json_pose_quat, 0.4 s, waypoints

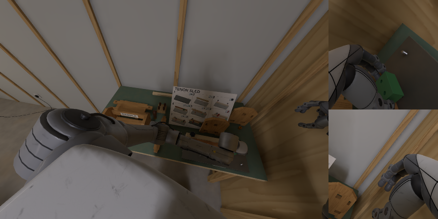R 651 -301 1202, 39 11 -91, 88 24 40, 43, tips 14 21 134, 26 81 135, 7 81 135, -11 43 71. L 540 -189 892, 30 8 -95, -37 93 -4, 45, tips 13 -19 134, 26 -80 136, 7 -81 136, -11 -47 60. Base. Head 33 51. Camera 119 39 1582, 52 34 -78, 55 -84 0
{"right": {"position": [0.651, -0.301, 1.202], "rotation": [0.126, 0.593, 0.778, 0.164], "gripper": 0.043, "thumb": [0.014, 0.021, 0.134], "index": [0.026, 0.081, 0.135], "middle": [0.007, 0.081, 0.135], "ring": [-0.011, 0.043, 0.071]}, "left": {"position": [0.540, -0.189, 0.892], "rotation": [0.158, -0.188, 0.969, 0.012], "gripper": 0.045, "thumb": [0.013, -0.019, 0.134], "index": [0.026, -0.080, 0.136], "middle": [0.007, -0.081, 0.136], "ring": [-0.011, -0.047, 0.060]}, "base": [0.000, 0.000, 0.000], "head": [0.577, 0.895]}

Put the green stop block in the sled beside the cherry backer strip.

{"right": {"thumb": [0.014, 0.021, 0.135], "ring": [-0.011, 0.044, 0.071]}, "left": {"position": [0.540, -0.188, 0.883], "gripper": 0.031, "thumb": [0.015, -0.035, 0.132], "index": [0.026, -0.073, 0.135], "middle": [0.007, -0.073, 0.133], "ring": [-0.011, -0.046, 0.060]}}
